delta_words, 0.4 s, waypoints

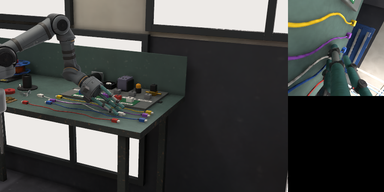R -98 531 1545, 79 50 -36, 58 -44 68, 32. Base. Camera 555, 1 29 96, 100 -3 0

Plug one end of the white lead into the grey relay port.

R right 2 down 3 near 1 tipaway 0 close 32 B499500500
